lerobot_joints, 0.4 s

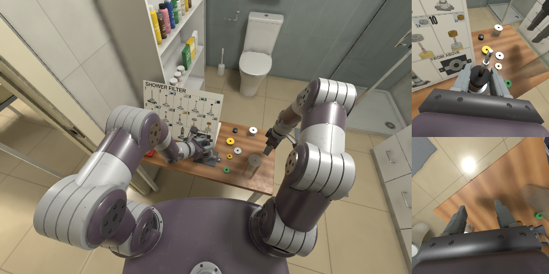R joints 19 32 32 90 0 26 -69, 432 -320 90, 0 0 -100, -77 64 0, 64. L joints -14 2 76 91 142 43 8, 427 -3 131, 54 -57 -61, -73 -68 0, 43. Torso joints 727. Base. Head 0 56. Camera 14 -1 811, 56 0 -83, 0 -100 0
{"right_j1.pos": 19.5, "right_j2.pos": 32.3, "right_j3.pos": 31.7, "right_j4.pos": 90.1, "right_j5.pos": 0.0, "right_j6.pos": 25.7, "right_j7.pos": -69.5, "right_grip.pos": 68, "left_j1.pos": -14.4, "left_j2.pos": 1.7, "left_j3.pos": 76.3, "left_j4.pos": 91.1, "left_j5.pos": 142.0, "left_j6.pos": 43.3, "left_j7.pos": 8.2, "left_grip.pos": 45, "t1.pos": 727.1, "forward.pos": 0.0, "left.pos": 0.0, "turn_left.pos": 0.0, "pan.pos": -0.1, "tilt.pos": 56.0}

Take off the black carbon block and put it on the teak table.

{"right_j1.pos": 19.5, "right_j2.pos": 32.3, "right_j3.pos": 31.7, "right_j4.pos": 90.1, "right_j5.pos": 0.0, "right_j6.pos": 25.7, "right_j7.pos": -69.5, "right_grip.pos": 68, "left_j1.pos": -14.5, "left_j2.pos": -7.3, "left_j3.pos": 69.0, "left_j4.pos": 100.2, "left_j5.pos": 136.6, "left_j6.pos": 37.8, "left_j7.pos": 15.4, "left_grip.pos": 35, "t1.pos": 727.2, "forward.pos": 0.0, "left.pos": 0.0, "turn_left.pos": 0.0, "pan.pos": 0.0, "tilt.pos": 55.9}
